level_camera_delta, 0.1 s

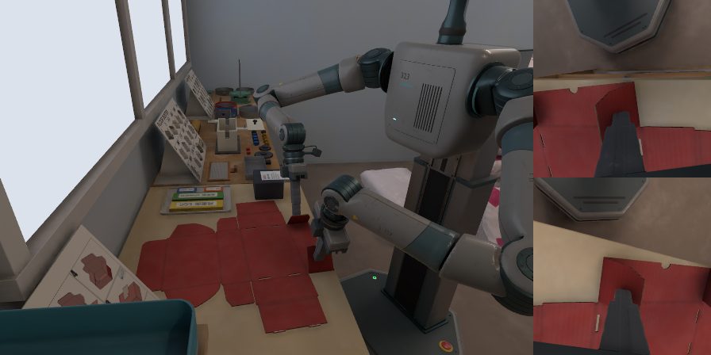R 107 588 916, 7 94 -35, 19 -35 -92, 0. L 152 591 707, -7 94 34, 19 35 -92, 0. Base. Camera 644, 1 45 89, 100 -1 0

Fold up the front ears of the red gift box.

R505529475513500503500 L495529525487500497501 B500500500
